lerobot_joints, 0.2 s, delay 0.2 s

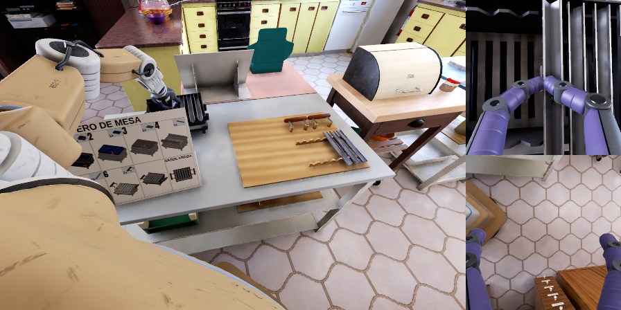R joints 37 127 15 137 -69 47 -162, 247 -376 434, 42 11 -90, 64 -74 21, 126, tips 0 -74 146, 0 74 147. L joints 94 59 -120 50 -42 1 -129, 509 677 133, 43 30 -85, 75 -64 15, 0, tips 0 7 144, 0 -5 145. Torso joints 543. Base. Head 34 49. Camera 82 45 610, 54 37 -75, 56 -83 0
{"right_j1.pos": 37.0, "right_j2.pos": 127.3, "right_j3.pos": 15.2, "right_j4.pos": 137.3, "right_j5.pos": -68.7, "right_j6.pos": 47.3, "right_j7.pos": -162.5, "right_grip.pos": 100, "right_thumb_x.pos": 0.0, "right_thumb_y.pos": -74.4, "right_thumb_z.pos": 146.1, "right_index_x.pos": 0.0, "right_index_y.pos": 73.6, "right_index_z.pos": 146.7, "left_j1.pos": 94.0, "left_j2.pos": 58.6, "left_j3.pos": -120.3, "left_j4.pos": 50.3, "left_j5.pos": -42.0, "left_j6.pos": 1.2, "left_j7.pos": -128.8, "left_grip.pos": 0, "left_thumb_x.pos": 0.0, "left_thumb_y.pos": 7.4, "left_thumb_z.pos": 144.2, "left_index_x.pos": 0.0, "left_index_y.pos": -4.8, "left_index_z.pos": 145.1, "t1.pos": 543.1, "forward.pos": 0.0, "left.pos": 0.0, "turn_left.pos": 0.0, "pan.pos": 34.4, "tilt.pos": 48.7}

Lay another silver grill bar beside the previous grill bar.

{"right_j1.pos": 37.0, "right_j2.pos": 127.3, "right_j3.pos": 15.3, "right_j4.pos": 137.3, "right_j5.pos": -68.7, "right_j6.pos": 47.3, "right_j7.pos": -162.5, "right_grip.pos": 100, "right_thumb_x.pos": 0.0, "right_thumb_y.pos": -74.4, "right_thumb_z.pos": 146.1, "right_index_x.pos": 0.0, "right_index_y.pos": 73.6, "right_index_z.pos": 146.8, "left_j1.pos": 91.1, "left_j2.pos": 57.1, "left_j3.pos": -120.3, "left_j4.pos": 47.1, "left_j5.pos": -39.8, "left_j6.pos": 2.8, "left_j7.pos": -128.7, "left_grip.pos": 0, "left_thumb_x.pos": 0.0, "left_thumb_y.pos": 8.4, "left_thumb_z.pos": 144.2, "left_index_x.pos": 0.0, "left_index_y.pos": -5.9, "left_index_z.pos": 145.2, "t1.pos": 543.2, "forward.pos": -0.1, "left.pos": 0.0, "turn_left.pos": 0.0, "pan.pos": 34.3, "tilt.pos": 48.7}
